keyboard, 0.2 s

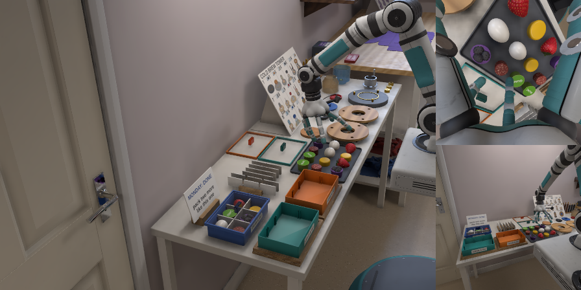R 348 896 1737, 16 98 -13, -60 0 -80, 157, tips 0 -118 127, 112 -37 129, 68 94 130, -12 22 155, -55 -18 147. Base. Camera 988, -3 47 88, 100 6 0

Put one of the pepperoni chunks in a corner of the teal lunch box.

> f8 s12 k1 e1 l2
